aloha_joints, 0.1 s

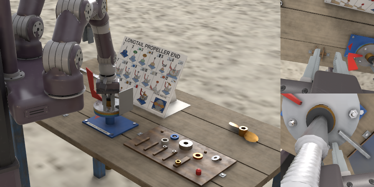R joints -45 41 44 72 0 22 -17, 346 96 108, 0 0 -100, 89 -46 0, 22. L joints 33 29 9 101 0 41 -18, 401 414 307, 0 0 -100, 26 -96 0, 30. Torso joints 857. Base. Camera -368 -1420 945, 45 79 -42, 87 -50 0
[0.582, 0.506, 0.163, 1.760, 0.000, 0.708, -0.317, 0.32, -0.786, 0.722, 0.768, 1.262, -0.005, 0.386, -0.297, 0.24, 0.857, 0.000, 0.000, 0.000]

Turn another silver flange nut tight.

[0.582, 0.506, 0.163, 1.760, 0.000, 0.708, -0.317, 0.32, -0.777, 0.730, 0.758, 1.258, -0.001, 0.392, -0.842, 0.24, 0.857, 0.000, 0.000, 0.000]
